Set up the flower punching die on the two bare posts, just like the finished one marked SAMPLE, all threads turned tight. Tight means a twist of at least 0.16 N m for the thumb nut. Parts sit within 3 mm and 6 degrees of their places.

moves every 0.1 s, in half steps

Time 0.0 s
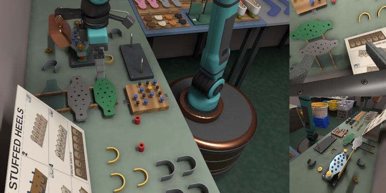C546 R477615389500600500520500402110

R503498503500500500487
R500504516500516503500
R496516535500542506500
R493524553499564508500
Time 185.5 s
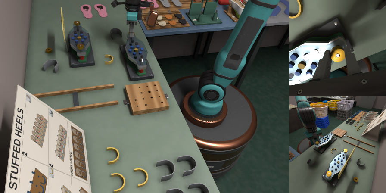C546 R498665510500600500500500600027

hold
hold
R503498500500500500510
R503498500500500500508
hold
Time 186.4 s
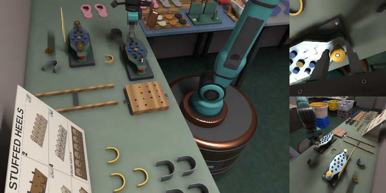C546 R498665510500600500488500599035

R502498499500374500500
R502498499500366500500
R500498500500362500500
R503498500500362500500
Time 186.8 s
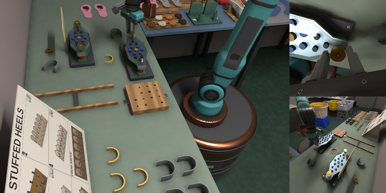C546 R498665510500600500424501566035

R503498500501362502500
R503498500500362503500
R503498500498362501500
R503498500500362500500
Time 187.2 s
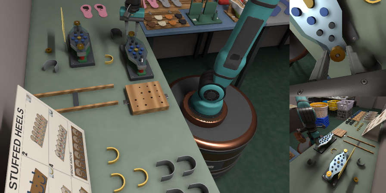C546 R498665510500600500400500493035

R503496500500362500500
R503496500501362502500
R503496500498362501500
R501498502498362501500
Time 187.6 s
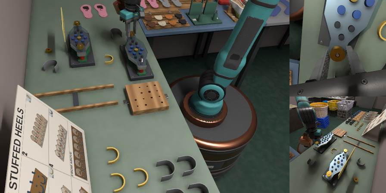C546 R498665510500600500435500424035

R501498502500364500500
R501498502500364500500
R503498500500362500500
R503498500498362501500
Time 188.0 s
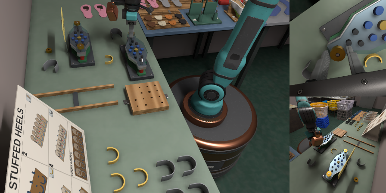C546 R498665510501600500507500400035

R503498500498362501500
R503498500498362501500
R503498500500362500500
R503498500500362500500
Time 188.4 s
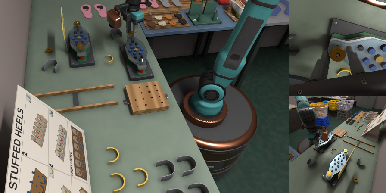C546 R498665510500600500576500435035

R503498500500362500500
R502498499500362500500
R502498499500362500500
R501498502500364500500
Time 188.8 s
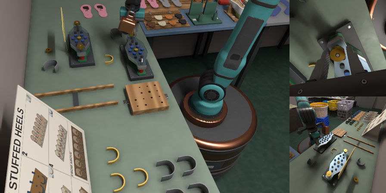C546 R498665510500600500600500508035

R501498502500364500500
R501496502499386498500
R503496500499428498500
R503498500500466500500
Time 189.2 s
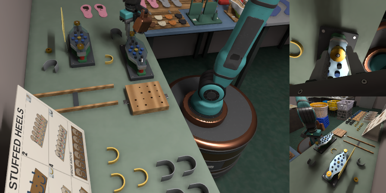C546 R498665510500600500574500567035

hold
hold
hold
R503496500500500500479
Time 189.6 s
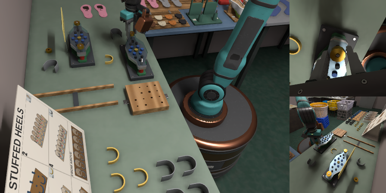C546 R498665510500600500570500571035

hold
hold
hold
R503498500500508500500
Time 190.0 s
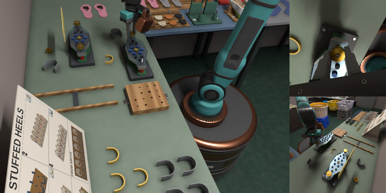C546 R498665510500600500571500571027

R503498500500544500500
R503498500500586500500
R503498500500618500500
R503498500500632500500
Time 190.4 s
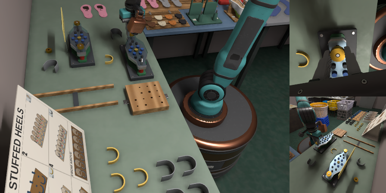C546 R498665510500600500595500531027

R503498500500636500500
R503498500500638500500
R503498500500638500500
R503498500500638500500
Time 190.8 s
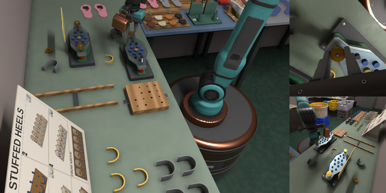C546 R498665510500600500589500455027

R503498500500638500500
R503498500500638500500
R503498500500638500500
R503498500500638500500
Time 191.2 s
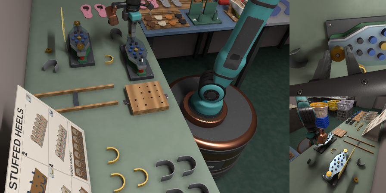C546 R498665510500600500531500405027

R503498500500638500500
R503498500500638500500
R503498500500638500500
R503498500500638500500
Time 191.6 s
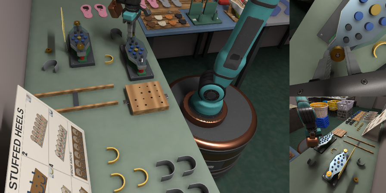C546 R498665510500600500455500411027

R503498500500638500500
R503498500500638500500
R503498500500638500500
R503498500500638500500
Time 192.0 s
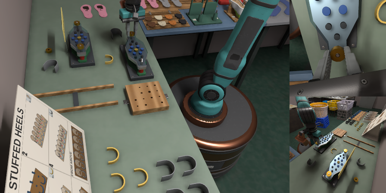C546 R498665510500600500405500469027

R503498500500638500500
R503498500500638500500
R503498500500638500500
R503498500500638500500
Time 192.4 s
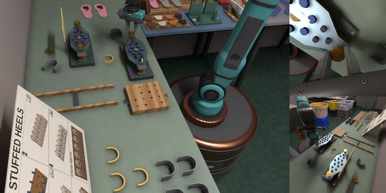C546 R498665510500600500411500545027

R503498500500638500500
R503498500500638500500
R503498500500636500500
R503498500500630500500
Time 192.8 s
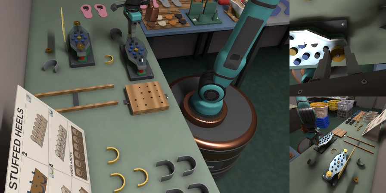C546 R498665510500600500469500595027

R503498500500594500500
R503498500500552500500
hold
hold
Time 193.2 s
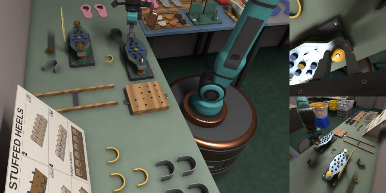C546 R498665510500600500500500600027

hold
hold
R503498500500500500510
R503498500500500500508
hold
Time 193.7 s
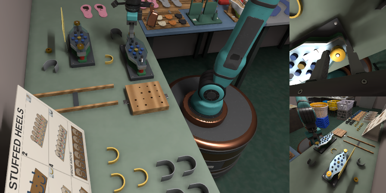C546 R498665510500600500500500600035

hold
R500496500500476500500
R500496500500436500500
R503498500500396500500
